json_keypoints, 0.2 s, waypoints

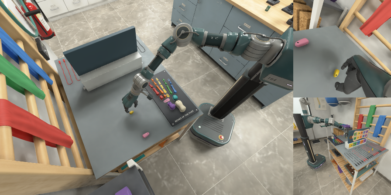R 488 -636 843, 1 1 -100, 94 -35 1, 28, tips 15 17 125, 15 77 126, 7 44 74, -10 40 66, -22 39 59. Base. Camera 768 -345 1692, -41 -25 -88, -49 87 -2
{"arm": {"points": [487.2, -636.5, 962.9, 465.6, -627.4, 842.7, 511.0, -644.2, 843.1], "thumb": [15.0, 17.0, 124.6], "index": [15.3, 76.7, 125.9], "middle": [6.6, 44.0, 74.2], "ring": [-9.7, 40.0, 66.0], "little": [-21.7, 38.9, 59.5]}, "base": [0.0, 0.0, 0.000]}

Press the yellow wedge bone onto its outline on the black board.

{"arm": {"points": [498.1, -634.2, 950.1, 476.6, -625.5, 829.9, 521.9, -641.9, 830.3], "thumb": [14.8, 16.9, 124.5], "index": [14.6, 76.8, 125.9], "middle": [6.6, 44.0, 74.3], "ring": [-9.7, 39.9, 66.0], "little": [-21.5, 38.9, 59.4]}, "base": [0.2, 0.1, -0.001]}
